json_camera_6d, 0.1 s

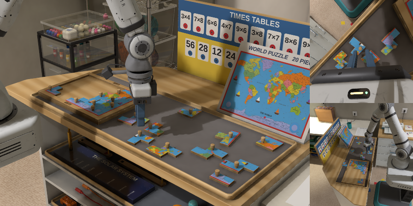R -41 46 1277, 0 90 44, -16 -43 89, 22. Base. Camera 667, 0 -90 -44
{"arm": {"position": [-0.041, 0.046, 1.277], "rotation": [-0.987, 0.068, -0.146, -0.161, -0.435, 0.886], "gripper": 0.022}, "base": [0.000, 0.000, 0.000]}

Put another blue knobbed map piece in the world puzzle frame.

{"arm": {"position": [-0.041, 0.049, 1.275], "rotation": [-0.985, 0.073, -0.156, -0.172, -0.434, 0.884], "gripper": 0.022}, "base": [0.000, 0.000, 0.000]}
